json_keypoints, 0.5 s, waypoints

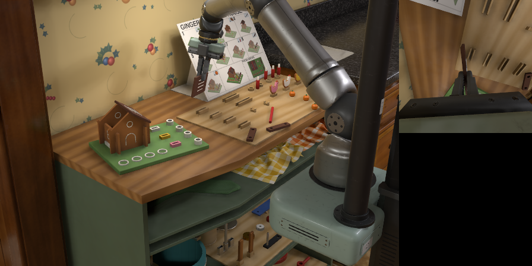R 664 -178 138, 6 20 -98, -93 -34 -13, 6. Base. Camera -477 1139 748, 60 -68 -43, -75 -66 -1
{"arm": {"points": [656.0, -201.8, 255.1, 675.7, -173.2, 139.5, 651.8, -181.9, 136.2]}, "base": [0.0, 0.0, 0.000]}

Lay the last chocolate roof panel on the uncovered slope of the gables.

{"arm": {"points": [652.4, -60.3, 279.3, 674.6, 1.8, 178.6, 661.9, -11.0, 169.9]}}
